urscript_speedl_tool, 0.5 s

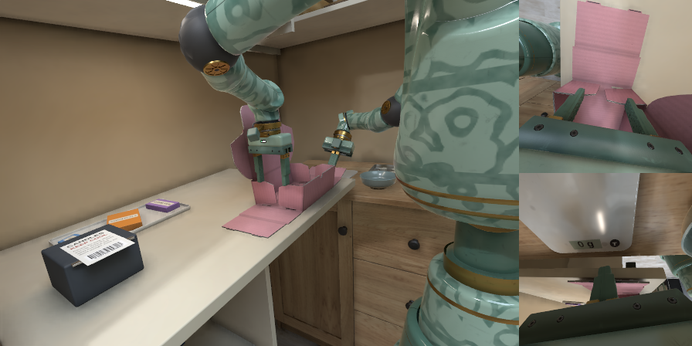R 246 271 1014, -46 82 -35, 80 21 -56, 0. L 16 199 702, 0 100 0, -77 0 63, 73. Base. Camera 1145, -2 25 97, 100 10 0

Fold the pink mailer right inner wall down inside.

speedl(in_tool([-0.071, -0.016, -0.038, 0.00, -0.10, 0.00]), a=5) # right
rq_move(255) # right
speedl(in_tool([0.000, 0.000, 0.000, 0.00, 0.00, 0.00]), a=5) # left
rq_move(81) # left
set_base([0.000, 0.000, 0.002])
